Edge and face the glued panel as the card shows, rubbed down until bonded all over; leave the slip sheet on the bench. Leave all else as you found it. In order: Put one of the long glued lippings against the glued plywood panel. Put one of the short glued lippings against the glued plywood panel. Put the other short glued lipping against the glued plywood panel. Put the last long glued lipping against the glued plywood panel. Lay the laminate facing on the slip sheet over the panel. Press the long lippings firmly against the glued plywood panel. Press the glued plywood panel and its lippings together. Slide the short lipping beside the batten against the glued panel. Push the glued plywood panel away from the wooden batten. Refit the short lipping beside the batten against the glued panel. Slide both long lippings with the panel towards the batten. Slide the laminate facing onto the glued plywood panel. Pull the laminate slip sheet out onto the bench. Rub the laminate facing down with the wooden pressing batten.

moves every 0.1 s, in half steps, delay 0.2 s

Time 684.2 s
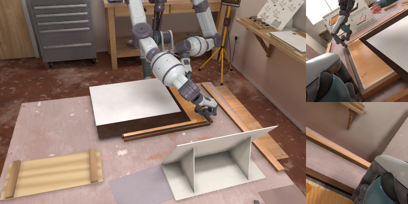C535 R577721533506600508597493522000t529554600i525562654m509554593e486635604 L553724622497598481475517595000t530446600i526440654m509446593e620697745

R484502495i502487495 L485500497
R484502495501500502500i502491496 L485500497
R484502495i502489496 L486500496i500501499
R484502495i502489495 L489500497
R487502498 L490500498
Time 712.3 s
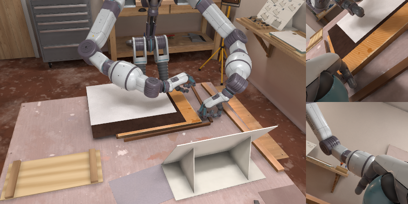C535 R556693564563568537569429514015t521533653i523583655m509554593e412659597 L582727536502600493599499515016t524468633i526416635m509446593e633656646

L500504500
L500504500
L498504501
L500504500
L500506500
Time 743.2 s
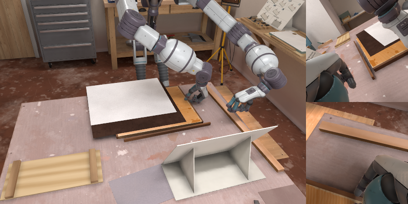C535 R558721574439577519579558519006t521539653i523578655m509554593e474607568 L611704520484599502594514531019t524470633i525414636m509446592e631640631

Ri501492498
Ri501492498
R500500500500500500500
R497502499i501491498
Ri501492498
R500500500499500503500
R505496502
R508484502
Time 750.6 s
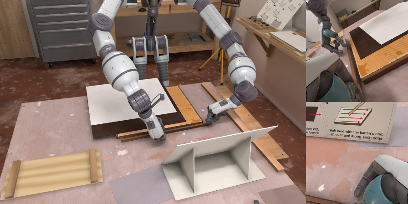C535 R517719498534571561519559421005t521540653i524576655m509554593e434613570 L581724522484599502594514531000t530446600i526441654m508446593e623654634

L493500499
L492500498
L492498498
L494500497
L495500498
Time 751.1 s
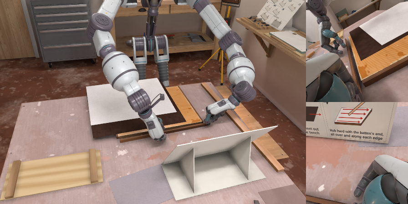C535 R517719498534571561519559421005t521540653i524576655m509554593e434613570 L579724522484599502594514531000t530446600i526440654m508446593e622654634

L493500499
L493500499
L492500498
L494500497
L496500497
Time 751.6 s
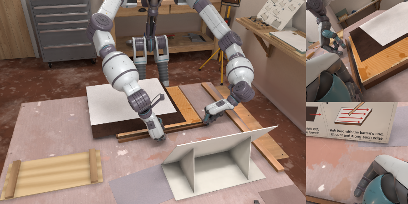C535 R517719498534571561519559421005t521540653i524576655m509554593e434613570 L577724521484599502594514531000t530446600i526440654m508446593e621655633

L497500499
hold
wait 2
R498502501 L503500501
R495502503 L505500502
R493504504 L508498502
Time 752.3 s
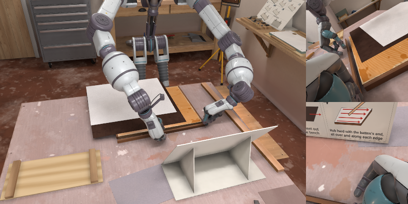C535 R517719498534571561519559421005t521540653i524576655m509554593e434613570 L576724521484599502594514531000t530446600i526440654m508446593e621655633

R491504505 L511498503
R490506507 L513498502
R489506508 L513498502
R490506507 L511492503
R492504506 L510486506
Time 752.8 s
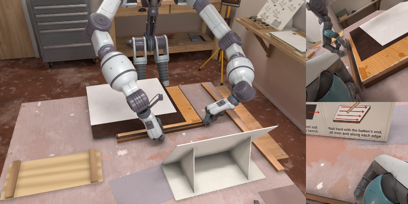C535 R515720500534571561519558421005t521540653i524576655m509554593e431614570 L579724522484599502594514531000t530446600i526440654m508446593e622654634

R495502507 L511480508
R496502509 L513474507
R496500509 L510472506
R496500509 L507474505
R498500508 L507480505
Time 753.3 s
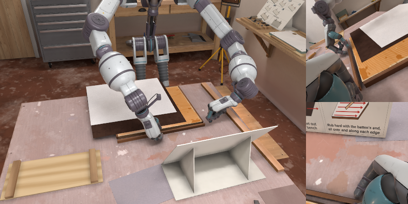C535 R513721502534572561519559421005t521540653i524576655m509554593e428613571 L583718523484599502594514531000t530446600i526440654m508446593e626653636

R498500508 L506484503
R498500508e496490497 Le509492500
R498500508
R499500507
R497500506
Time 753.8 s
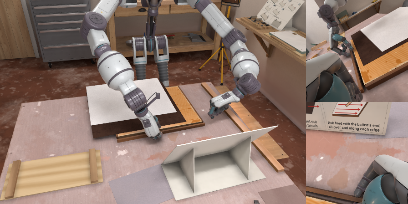C535 R512721504534571561519559421005t521540653i524576655m509554593e426611571 L584714524484599502594514531000t530446600i526440654m508446593e629651637

R497500506
R498500505
hold
hold
hold
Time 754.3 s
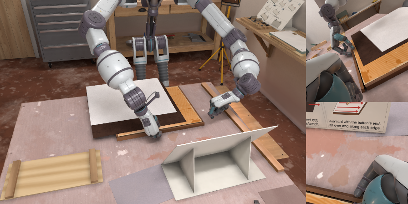C535 R512721506534571561519558421005t521540653i524576655m509554593e424611571 L584715524484599502594514531000t530446600i526440654m508446593e629651637

hold
R499500503
hold
R499500503
R499500503
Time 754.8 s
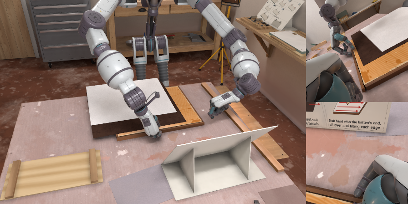C535 R512721506534571561519559421005t521540653i524576655m509554593e424611571 L584715524484599502594514531000t530446600i526440654m508446593e629651637

R499500503
R499500503
R500500504
hold
R499500503
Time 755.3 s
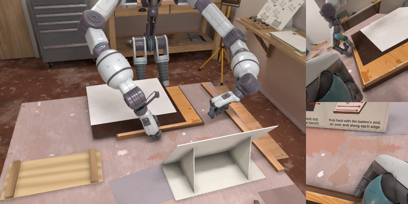C535 R511721507534571561519559421005t521540653i524577655m509554593e423610571 L584715524484599502594514531000t530446600i526440654m508446593e629651637

hold
hold
L488498502
Ri500499500 L472498503
L452498508
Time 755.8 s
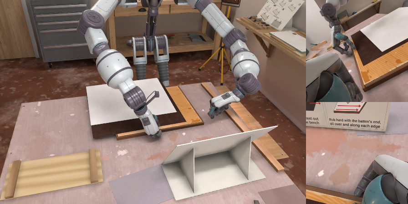C535 R511721507534571561519559421006t521540653i523577655m509554593e423610572 L583714524484599502594515531000t530446600i526440654m508446593e628652637

L437498509
L428498509
L428498509
L429498511e490508498
L429498511
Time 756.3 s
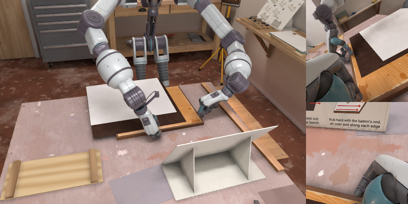C535 R511721507534571561519559421006t521540653i523577655m509554593e423610572 L566714526484599502594514531000t530446600i526440654m508446593e626655638

L430496510
L429500511
Ri500498500 L432500509
L441500509
L458506506
